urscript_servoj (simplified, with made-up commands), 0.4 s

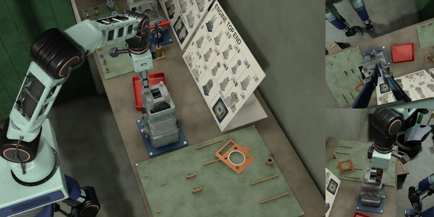R joints 19 26 52 109 -25 57 -133, 441 172 256, 1 -1 -100, 5 100 -1, 12. Torso joints 401. Base. Camera 258 -830 1469, 14 58 -80, 95 -31 -7
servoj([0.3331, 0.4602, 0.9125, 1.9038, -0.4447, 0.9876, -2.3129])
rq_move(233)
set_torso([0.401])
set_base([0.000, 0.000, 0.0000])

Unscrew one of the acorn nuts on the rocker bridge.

servoj([0.3609, 0.4795, 0.9557, 1.9062, -0.4810, 0.9945, -2.4954])
rq_move(205)
set_base([0.000, 0.000, -0.0001])
